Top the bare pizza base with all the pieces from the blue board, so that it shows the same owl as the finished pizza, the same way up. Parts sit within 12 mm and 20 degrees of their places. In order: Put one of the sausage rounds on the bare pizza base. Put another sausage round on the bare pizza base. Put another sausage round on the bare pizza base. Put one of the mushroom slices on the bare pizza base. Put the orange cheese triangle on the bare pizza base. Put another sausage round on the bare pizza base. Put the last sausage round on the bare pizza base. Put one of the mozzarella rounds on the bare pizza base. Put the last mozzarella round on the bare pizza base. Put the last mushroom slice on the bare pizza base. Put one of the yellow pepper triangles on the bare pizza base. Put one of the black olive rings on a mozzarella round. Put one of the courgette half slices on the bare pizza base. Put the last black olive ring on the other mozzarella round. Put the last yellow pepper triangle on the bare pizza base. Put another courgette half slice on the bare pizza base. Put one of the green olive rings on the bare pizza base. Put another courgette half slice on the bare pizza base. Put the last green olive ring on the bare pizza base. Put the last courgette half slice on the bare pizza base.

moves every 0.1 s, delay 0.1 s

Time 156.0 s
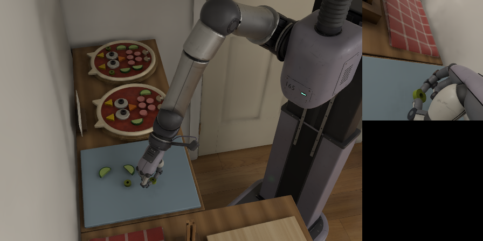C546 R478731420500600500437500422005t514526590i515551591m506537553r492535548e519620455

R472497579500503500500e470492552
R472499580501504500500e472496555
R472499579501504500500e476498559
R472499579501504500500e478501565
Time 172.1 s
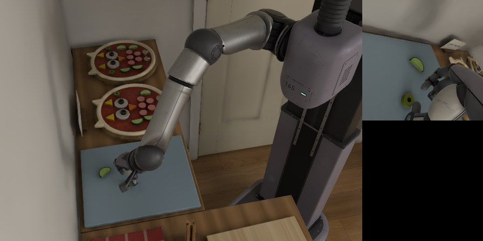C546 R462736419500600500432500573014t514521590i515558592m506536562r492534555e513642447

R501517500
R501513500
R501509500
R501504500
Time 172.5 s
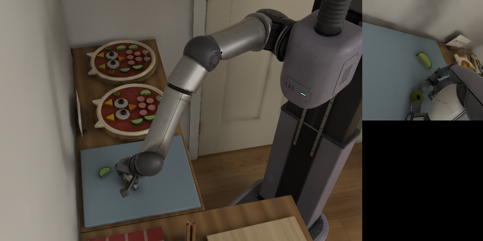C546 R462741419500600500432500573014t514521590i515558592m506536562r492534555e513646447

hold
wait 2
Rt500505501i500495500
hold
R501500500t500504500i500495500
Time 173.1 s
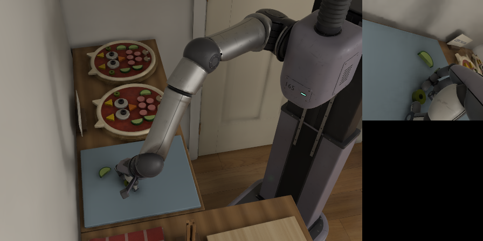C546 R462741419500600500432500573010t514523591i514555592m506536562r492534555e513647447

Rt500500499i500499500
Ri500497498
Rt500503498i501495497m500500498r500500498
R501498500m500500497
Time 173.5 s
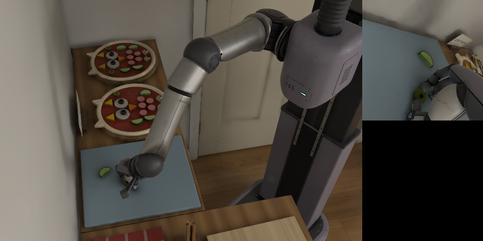C546 R462741419500600500432500573008t514524590i515552591m506536561r492534555e513647447

R501495500t501505498i501495498r500500497
R501492500t501505499m500500497
R502489500r500500498
R500485505500499501500i501495499m500500497r500500498e503484502
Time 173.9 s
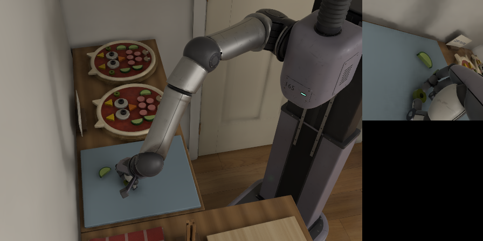C546 R462739419500600500432500573006t515525590i515551591m506536557r492534552e513646447

R498481515500497501500t500505498r500500498e501476507
R495479531500495501500e500466515
R493478549500492500500t500505498i500494497m500500498r500500498e497459524
R490481563500489500500e496458530
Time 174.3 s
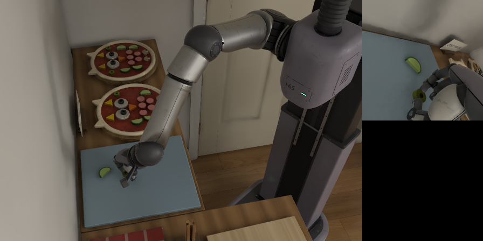C546 R460732430499600500427499568005t514526590i515551592m506536555r492534549e513636451

R489487571500487499500e497462531
R489493575500487499500i501494498m500501499r500501499
R489497576500487499500
R490499572501487500500
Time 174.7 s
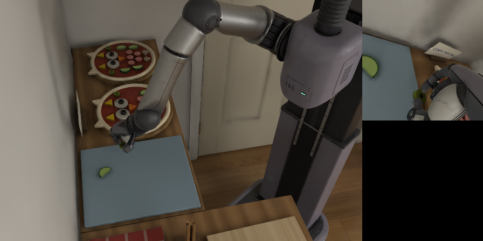C546 R455730455500600500417500556005t514526590i515550592m506537554r492535548e512624461

R491501565501488500500t501505498m500501499r500501499
R493505553501490500500
R495509539500493500500
R497513524
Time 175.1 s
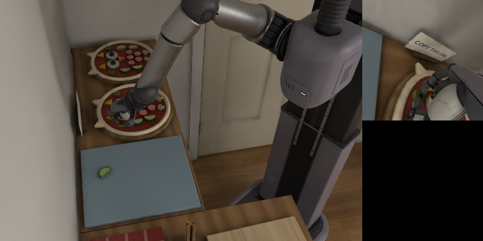C546 R452732472500600500411500546006t515526590i515550592m506538553r492536547e510623464

R499513512
R500513504
R501512501
R501510500
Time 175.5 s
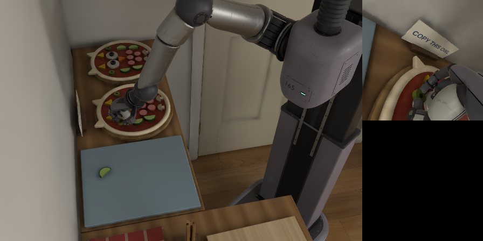C546 R452737474500600500411500546006t515526590i515550592m506538553r492536547e507626466

R501508500
hold
R501502499
hold
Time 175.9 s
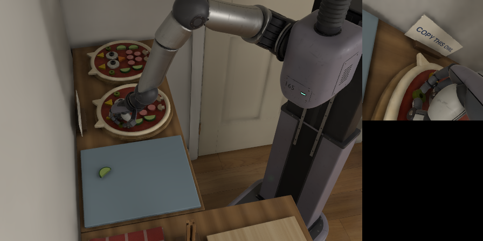C546 R452739474500600500411500546006t515526590i515550592m506538553r492536547e506628467

hold
hold
Rt500504499i501496498
Rt500501499i500499499
Rt500499500i500501500
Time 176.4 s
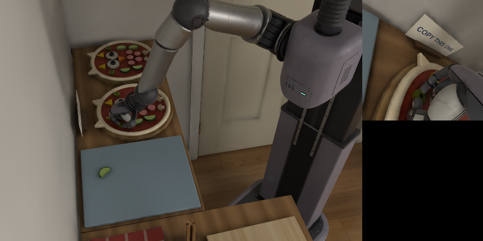C546 R452739474500600500411500546006t515526590i515550592m506538553r492536547e506628467

Rt500498500i500502500
Rt500496501i500503500
Rt499495500i499504500
Rt499495500i499506500m500499504r500499504
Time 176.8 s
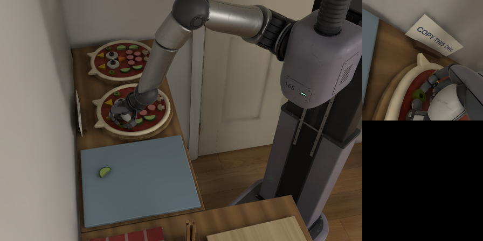C546 R452739474500600500411500546012t515522590i515554592m506538553r492536547e506628467

Rt499499500m500498506
R501498500m500499506r500499505
R501496500t500501500m500500505r500499504
R501494500m500500504r500499504
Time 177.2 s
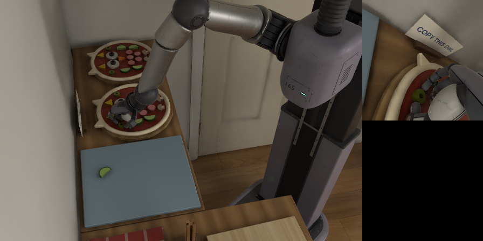C546 R452739474500600500411500546014t514520590i514558592m506536560r492534553e506628467

R501490500
R501486498
R499482489500501500500
R496480477500502500500
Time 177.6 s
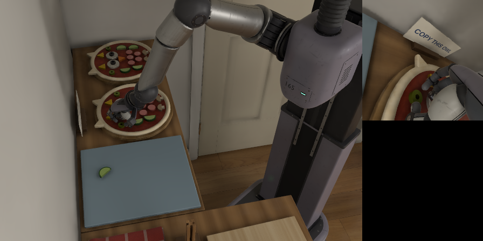C546 R452735474500600500411500546014t514520590i514559592m506536562r492534555e508625465

R492483457500505501500
R489487440500507501500
R487493429500509500500
R487497425500510499500
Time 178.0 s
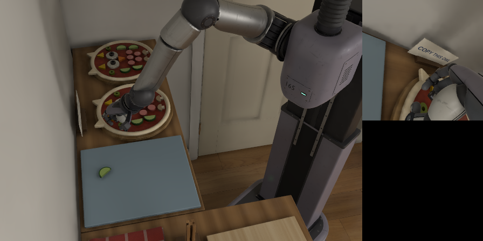C546 R448730456499600500415499552014t514520590i514559592m506536562r492534555e510626462

R488500428500510499500
R490502435500509499500
R493507451499506500500
R495510466499504500500
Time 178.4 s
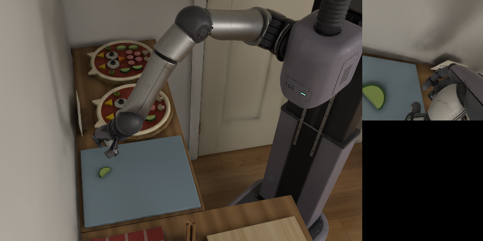C546 R444731434500600501421500561014t514520590i514559592m506536562r492534555e507638457

R498509482
hold
hold
hold
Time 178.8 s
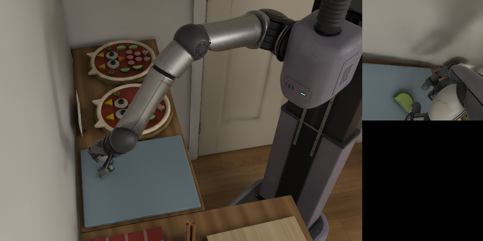C546 R443734429500600500422500562014t514520590i514559592m506536562r492534555e507643455

hold
R500505500
R500512499500501501500
R501517499
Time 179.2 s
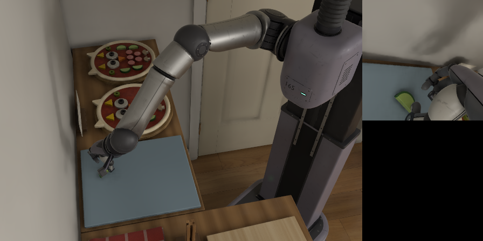C546 R443736429500600500422500562014t514520590i514559592m506536562r492534555e507645455

R502517499500501500500
R501513500500501500500
R501509500
R501504500
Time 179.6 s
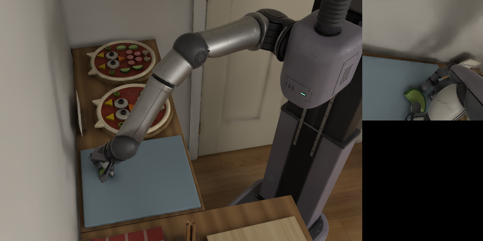C546 R443741429500600500423500563014t514520590i514559592m506536562r492534555e506649454

hold
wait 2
Rt501504500i501495500
Rt501505500
Ri501495500
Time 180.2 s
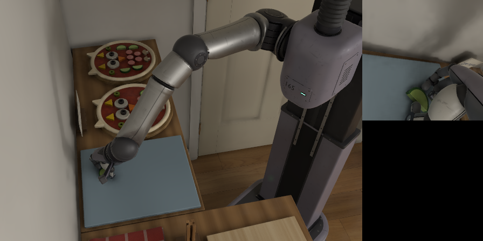C546 R443741429500600500423500563010t514523590i515555592m506536562r492534555e506650454

Rt500501500i500499499
Rt500500499i500497498
Rt500502498i501495497m500500498r500500498
Rt500504498i501495498m500500497
